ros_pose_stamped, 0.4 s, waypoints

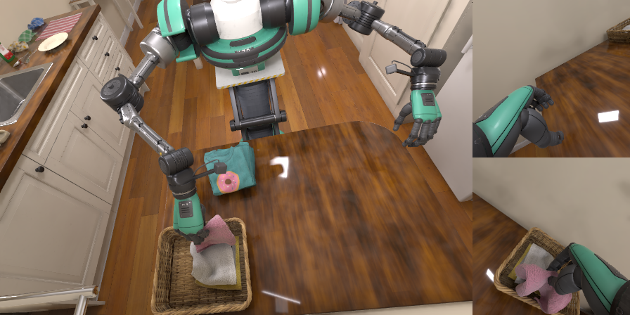R 652 -186 941, 1 -1 -100, 100 -4 1, 3, tips 6 39 123, 17 54 125, 4 60 127, -13 52 122, -27 52 109. L 428 436 900, 15 -25 -96, -99 3 -17, 57, tips 15 -11 124, 21 -82 125, 4 -83 126, -13 -83 121, -28 -85 109. Base. Camera 853 16 1556, -56 -13 -82, 7 98 -20
right_pose: {position: {x: 0.6517, y: -0.1856, z: 0.9407}, orientation: {x: 0.721, y: 0.693, z: 0.000, w: 0.004}}
right_gripper: {position: 0.0035}
right_thumb: {thumb_x: 0.0060, thumb_y: 0.0385, thumb_z: 0.1230}
right_index: {index_x: 0.0171, index_y: 0.0541, index_z: 0.1249}
right_middle: {middle_x: 0.0038, middle_y: 0.0599, middle_z: 0.1267}
right_ring: {ring_x: -0.0129, ring_y: 0.0523, ring_z: 0.1225}
right_little: {little_x: -0.0274, little_y: 0.0520, little_z: 0.1093}
left_pose: {position: {x: 0.4276, y: 0.4364, z: 0.9004}, orientation: {x: 0.680, y: -0.718, z: 0.145, w: 0.030}}
left_gripper: {position: 0.0571}
left_thumb: {thumb_x: 0.0146, thumb_y: -0.0106, thumb_z: 0.1245}
left_index: {index_x: 0.0209, index_y: -0.0823, index_z: 0.1254}
left_middle: {middle_x: 0.0036, middle_y: -0.0830, middle_z: 0.1255}
left_ring: {ring_x: -0.0127, ring_y: -0.0832, ring_z: 0.1215}
left_little: {little_x: -0.0275, little_y: -0.0850, little_z: 0.1091}
base: {forward: 0.0000, left: 0.0000, turn_left: 0.000}

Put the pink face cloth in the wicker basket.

right_pose: {position: {x: 0.7418, y: -0.1887, z: 0.8991}, orientation: {x: 0.722, y: 0.692, z: 0.019, w: 0.025}}
right_gripper: {position: 0.0000}
right_thumb: {thumb_x: 0.0200, thumb_y: 0.0748, thumb_z: 0.1045}
right_index: {index_x: 0.0193, index_y: 0.0354, index_z: 0.1156}
right_middle: {middle_x: 0.0043, middle_y: 0.0451, middle_z: 0.1199}
right_ring: {ring_x: -0.0121, ring_y: 0.0499, ring_z: 0.1217}
right_little: {little_x: -0.0273, little_y: 0.0519, little_z: 0.1093}
left_pose: {position: {x: 0.4276, y: 0.4365, z: 0.9004}, orientation: {x: 0.680, y: -0.718, z: 0.145, w: 0.030}}
left_gripper: {position: 0.0573}
left_thumb: {thumb_x: 0.0146, thumb_y: -0.0109, thumb_z: 0.1245}
left_index: {index_x: 0.0209, index_y: -0.0822, index_z: 0.1254}
left_middle: {middle_x: 0.0036, middle_y: -0.0826, middle_z: 0.1256}
left_ring: {ring_x: -0.0127, ring_y: -0.0831, ring_z: 0.1215}
left_little: {little_x: -0.0274, little_y: -0.0848, little_z: 0.1091}
